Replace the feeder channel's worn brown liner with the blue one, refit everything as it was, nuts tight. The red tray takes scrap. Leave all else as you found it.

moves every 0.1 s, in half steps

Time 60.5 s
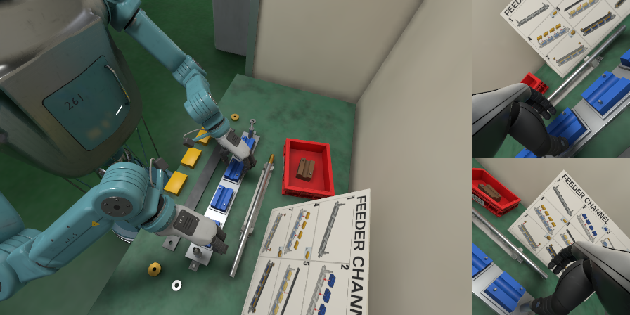C556 R484624280500600500594500465057t515511624i521583625m504583625e400610264 L503642338500600500407500538043t515482624i521426626m504425626e461616416

R551536509t500513500i500488500m500488500 L550478488500498500500t502480496i500513497m500507498
R569552513t500512500i500488500m500488500 L569492484t500499500i500503500m500502500
R573556515t500502500i500499500m501500500 L578500480500498500500t500504501m500500501
R573558515t501507498i500495499m500499499 L576504481t500500501i500501500m500501500
R569554513t500501500i500497500m500497500 L570506483499498497500t500501501i500499500m500502500e521464470
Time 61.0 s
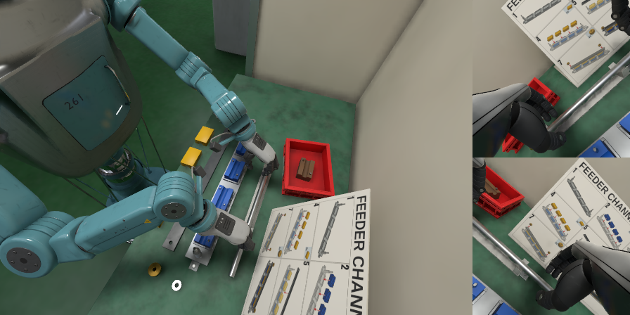C556 R502638283499600500594501465033t516524623i521571625m504573625e410610273 L522641334499600500407499536028t516474624i521433625m504429625e467608408

R555542511t500502500i500497500m500498500 L547510489499498497500t500497500i500503500
R534526507t500508499i500494499m500496500 L525514494t499502501i500498501m500502501
R516514503t500498500i500501500m500501500 L508512497t500501500m500501500
Rt500505499i500496499m500497499
Rt500497501i500502501m500499500
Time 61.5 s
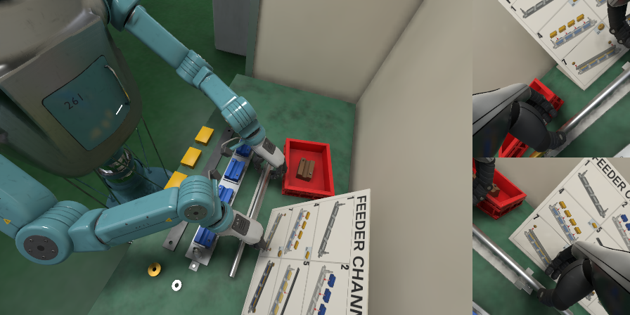C556 R508643284500600500594500465025t515527623i521566624m504569624e415609278 L527643333500600500407500535029t515475624i521431626m504431625e468605405

Rt500504500i500498500
R500502500t501510498i500494499m500497500 L500502500
R500518500500502500500t500498501i500502501m500500501 L500518500
R498534499t499497501i500501501m500499501 L500536500t500497500i500503500m500502500
R498542499t499497501i500502500 L500544500i500503499m500501500
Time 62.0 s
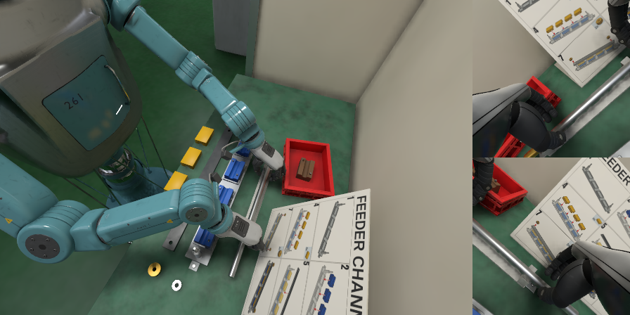C556 R508648284500600500593500464024t515528624i521567626m504568626e414610279 L527648333500600500406500535027t515474624i521433626m504432625e467606405

R500540500t500505499i500496499m500498499 L498542499t500493499i500505499m500502500
R500528500t500504500i500495500m500495500 L498526499t500497500i500505500m500504500
R500512500t500503501i500497501m500495500 L500510500500500500500t500496500m500509500
Rt500502501i500497501m500496501 L500502500502498501500i500504500m500505500
Rt500503500i500495500m500495500 Lt500497500i500505500m500505500
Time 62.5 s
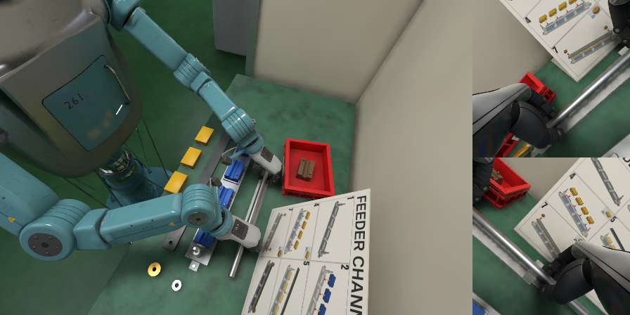C556 R508653284500600500593500464014t515533625i521561626m504562626e414611280 L526653333500600501406500535014t516468624i521439625m504439625e466607404

Rt500501500i500498500m500499500 L500500500t500497500m500504500
Rt500506499i500496499m500498499 Lt500496500
Rt500510497i500494498m500497498 Lt499500500m500500499
Rt501512496i500492497m500496498 Lt500496499i500504499m500501499
R500496500 L500496500t500492497i500507497m500503498
R500476500m500497499 L499478502t501490497i500508497
